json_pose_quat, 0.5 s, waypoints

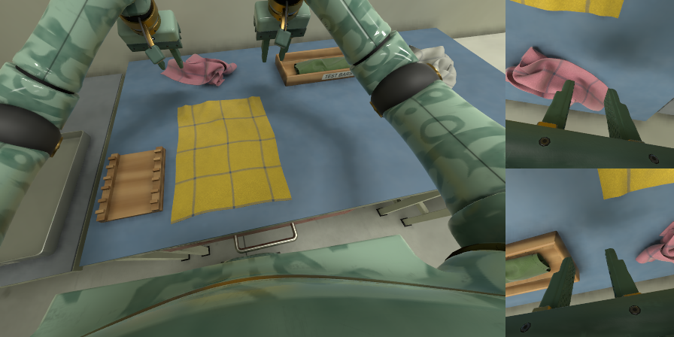R 657 -139 980, 35 0 -94, 0 100 -1, 38. L 675 139 973, 42 0 -91, 1 100 0, 38. Base. Camera 180 -9 1239, 47 -7 -88, -15 -99 0
{"right": {"position": [0.657, -0.139, 0.980], "rotation": [0.180, -0.001, 0.984, -0.002], "gripper": 0.038}, "left": {"position": [0.675, 0.139, 0.973], "rotation": [0.215, 0.005, 0.977, -0.001], "gripper": 0.038}, "base": [0.000, 0.000, 0.000]}

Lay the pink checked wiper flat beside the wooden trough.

{"right": {"position": [0.657, -0.140, 0.979]}, "left": {"position": [0.675, 0.138, 0.973]}, "base": [0.030, 0.004, -0.051]}
